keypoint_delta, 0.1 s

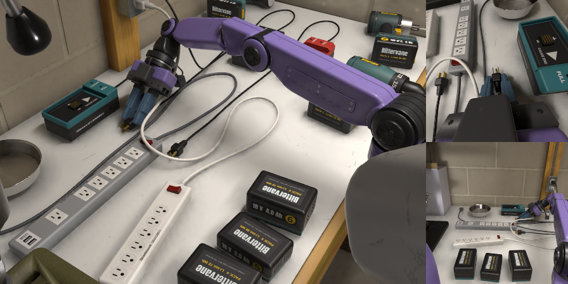R -175 625 872, -41 65 -64, -84 0 54, 21. Camera 649, 0 62 78, 100 0 0

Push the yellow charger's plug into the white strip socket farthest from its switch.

R484455480482502512516499488
